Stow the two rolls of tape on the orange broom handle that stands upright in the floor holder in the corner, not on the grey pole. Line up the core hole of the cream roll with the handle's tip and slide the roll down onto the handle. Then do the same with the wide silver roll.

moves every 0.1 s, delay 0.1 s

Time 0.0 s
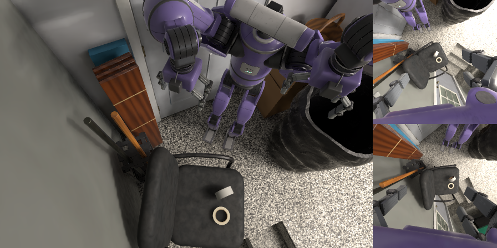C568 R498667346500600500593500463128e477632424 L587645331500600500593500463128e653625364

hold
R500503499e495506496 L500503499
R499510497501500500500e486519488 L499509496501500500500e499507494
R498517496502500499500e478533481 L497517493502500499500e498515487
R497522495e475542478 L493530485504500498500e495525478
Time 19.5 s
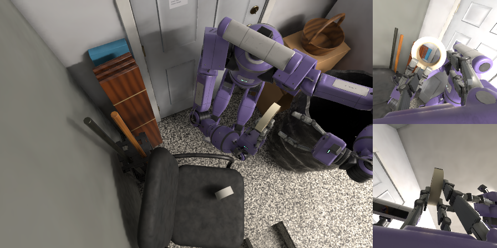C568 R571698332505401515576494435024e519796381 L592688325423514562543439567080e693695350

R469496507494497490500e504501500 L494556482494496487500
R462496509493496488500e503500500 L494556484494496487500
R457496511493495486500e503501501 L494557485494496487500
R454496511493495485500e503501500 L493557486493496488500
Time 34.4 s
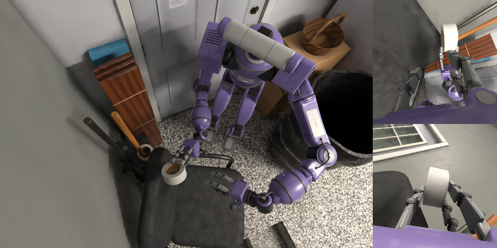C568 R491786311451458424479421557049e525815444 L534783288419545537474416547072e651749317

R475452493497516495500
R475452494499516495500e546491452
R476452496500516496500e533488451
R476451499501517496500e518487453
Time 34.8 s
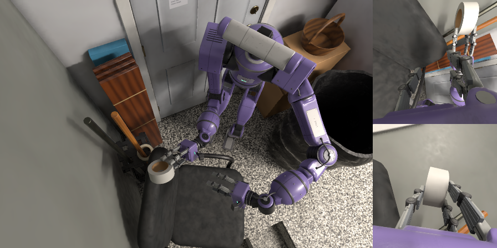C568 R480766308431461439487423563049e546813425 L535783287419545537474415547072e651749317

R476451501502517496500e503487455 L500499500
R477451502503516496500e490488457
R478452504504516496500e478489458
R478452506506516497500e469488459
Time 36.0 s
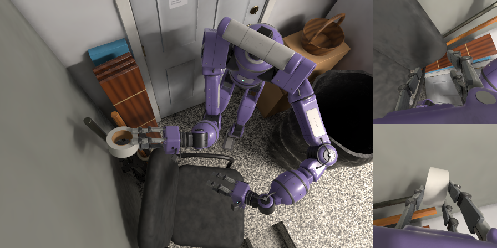C568 R452710320401487493509407535049e536788371 L535783287419545537474415547072e651749317

R486472527512512496500
R486474529512512496500
R486478531512512495500
R486485532512511495500
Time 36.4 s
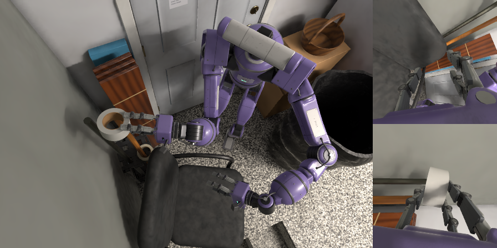C568 R445699332401495509506401516049e532777361 L535783287419545537474415547072e651749317

R488491531511510495500
R492497524508507496500
R496501515505504498500
R498502507
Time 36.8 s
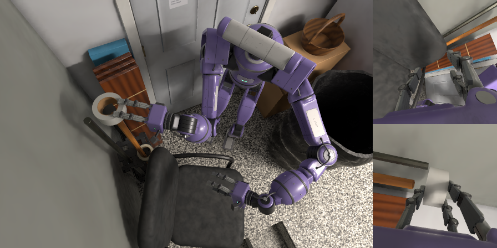C568 R441696343402500521500400501049e528771357 L535783287419545537474415547072e651749317

hold
hold
hold
R501504500500499501500
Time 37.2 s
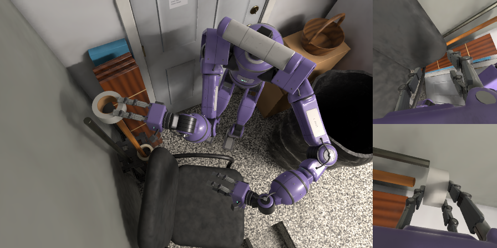C568 R440696344402500522500400500049e527772358 L535783287419545537474415547072e651749317

R500509501500498501500
R499518502500496501500e503518512
R499525503500494500500e505523517
R499529503500494501500
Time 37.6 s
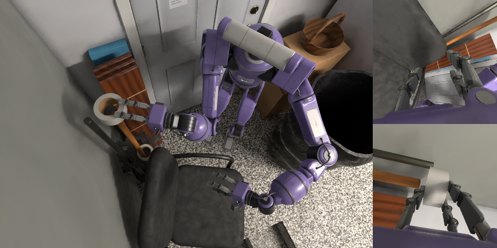C568 R440702345401500517500400500049e529776360 L535783287419545537474415547072e651749317

R500529503500494501500
R500533503500493500500
R500537504500492500500
R500543505500492500500
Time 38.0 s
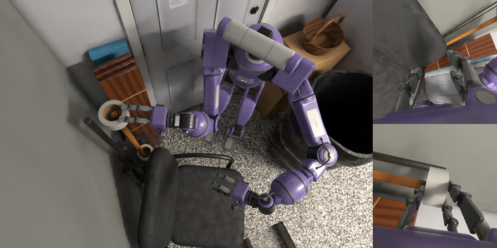C568 R440716346400500506500400500049e533787370 L535783287419545537474415547072e651749317

R500548505500491500500e507536546
R500551505500490500500e499538556
R499553505501490500500e503533559
R499553505500490501500e510527558
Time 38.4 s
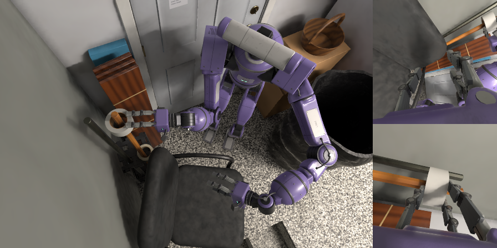C568 R440738348400500492500400500049e536802390 L535783287419545537474415547072e651749317

R500554504500490500500e513522557
R499554504500490500500e513517555
R498553504500490500500e512512553
R498555505500491500500
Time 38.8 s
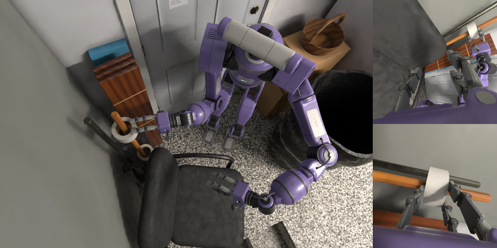C568 R439761350403499476501400500049e541812415 L535783287419545537474415547072e651749317

R499554505500491500500
R499554504501491500500
R499553503501491500500e508500535
R498554503500492499500e508499528
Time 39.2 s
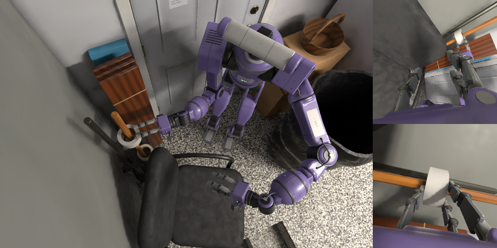C568 R439785352407499463501400500049e544814436 L535783287419545537474415547072e651749317

R498554504500492499500e506498523
R498554503501492498500e504498519
R499554503502492497500e503498513
R499554503503493496500e505499507
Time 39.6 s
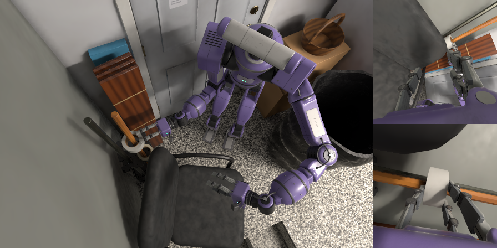C568 R438809353413502452498400499049e547814446 L535783287419545537474416547072e651749317

R499554504503493496500e502500505
R500554504502493496500e492500511
R501554505502494496500e476500522
R501554505502494497500
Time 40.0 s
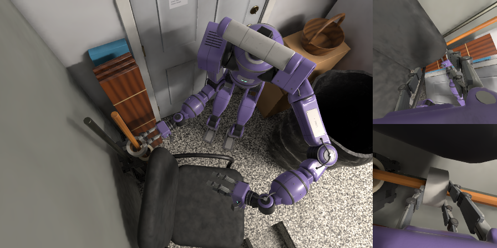C568 R438833355419509443493400495049e546813450 L535783287419545537474415547072e651749317

R501554505502494497500
R501548504502494497500
R501540504502495497500
R501530503502496498500
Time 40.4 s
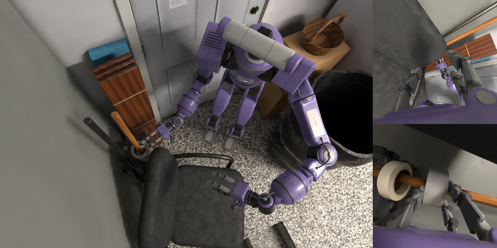C568 R438855357424514436490401491049e528812461 L535783287419545537474415547072e651749317

R500521502
R500512501500499499500
R500507500500499499500
R500503500
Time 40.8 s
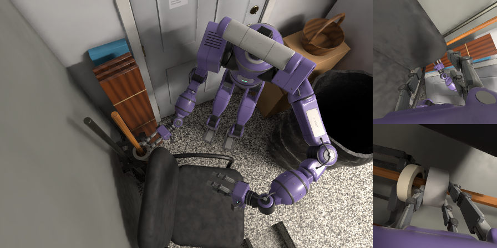C568 R438863357426517434488401489049e520811462 L535783287419545537474415547072e651749317

hold
hold
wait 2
R500499500500499500511
hold
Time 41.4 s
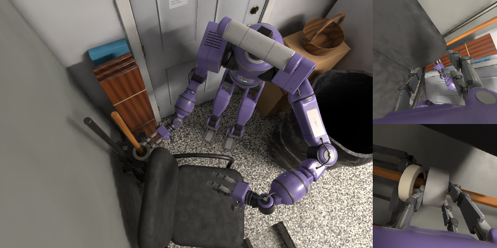C568 R438864357427517434487401488049e519811462 L535783287419545537474415547072e651749317

hold
hold
hold
hold
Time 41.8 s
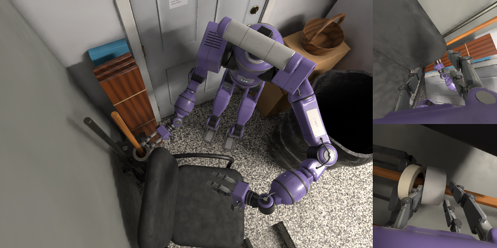C568 R438864357427517434487401488061e519811462 L535783287419545537474415547072e651749317

R501500501
R503499503
R507498506
R513497511
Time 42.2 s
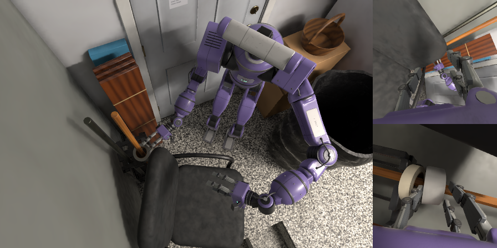C568 R439864358427517433488401488061e519811463 L535783287419545537474415547072e651749317

R519495517500500500539
R522491521
R523487523
R522483524
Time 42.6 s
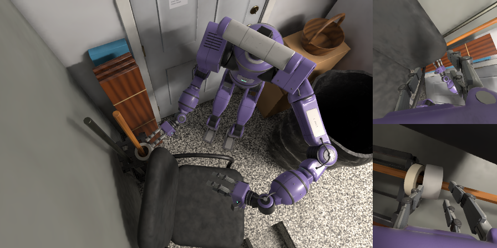C568 R446862365427517434487402488060e526810470 L535783287419545537474415547072e651749317

R519481522
R513484516
R508490510
hold
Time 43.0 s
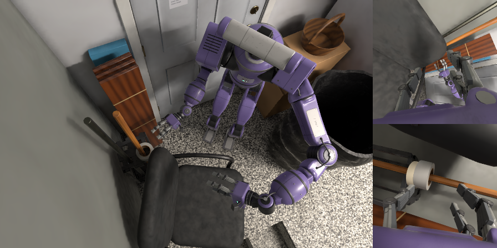C568 R454854374427518434487402488100e537805480 L535783287419545537474415547072e651749317

R501499501
hold
hold
hold
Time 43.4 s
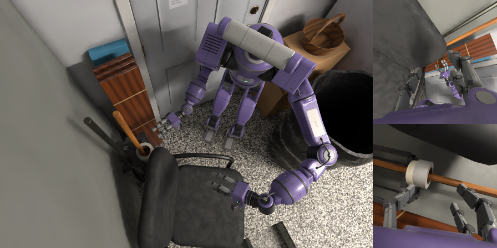C568 R455853375427517434487402488100e537805482 L535783287419545537474415547072e651749317

hold
hold
hold
hold
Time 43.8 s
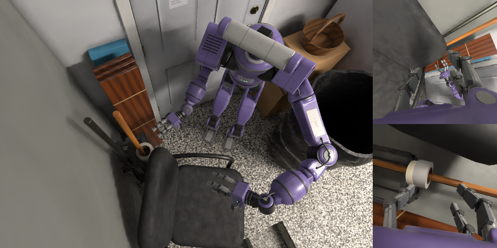C568 R455853375427517434487401488100e537805482 L535783287419545537474415547072e651749317

hold
hold
hold
hold
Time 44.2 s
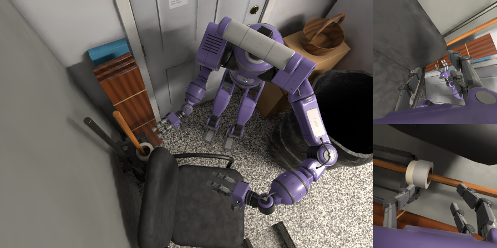C568 R455853375427517434487401488100e537805482 L535783287419545537474415547072e651749317

done
